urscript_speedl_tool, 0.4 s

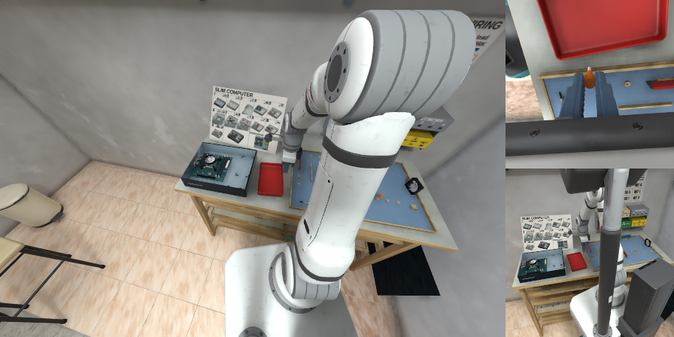R 141 546 463, 0 100 -1, 21 1 98, 12. Base. Camera 1536, 0 76 65, 100 0 0

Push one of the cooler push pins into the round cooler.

speedl(in_tool([0.242, 0.009, -0.001, 0.00, -0.02, 0.00]), a=5)
rq_move(255)
set_base([0.000, 0.000, 0.000])
